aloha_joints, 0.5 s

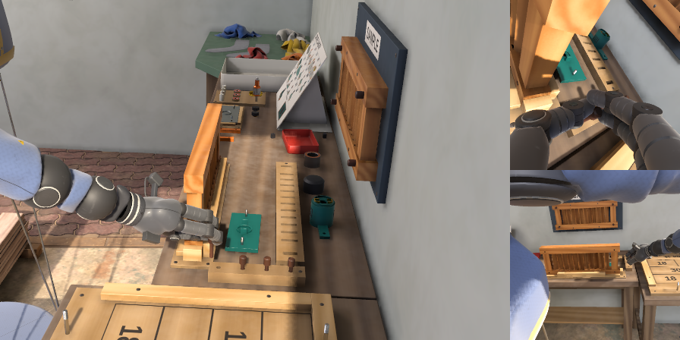R joints 75 75 -114 105 5 1 127, 787 -431 87, 70 50 -51, 71 -47 52, 0, tips 0 -12 174, 15 -2 173, -15 15 178. Torso joints 823. Base. Camera 910 -1468 698, -3 91 -41, 100 5 4
[1.315, 1.318, -1.995, 1.832, 0.088, 0.022, 2.216, 0.00, 0.000, -0.012, 0.174, 0.015, -0.002, 0.173, -0.015, 0.015, 0.178, 0.823, 0.000, 0.000, 0.000]

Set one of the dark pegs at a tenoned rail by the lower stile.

[1.386, 1.500, -1.986, 1.963, -0.155, 0.135, 1.514, 0.00, 0.000, 0.009, 0.163, 0.015, -0.010, 0.168, -0.015, -0.009, 0.167, 0.823, 0.000, 0.000, 0.001]
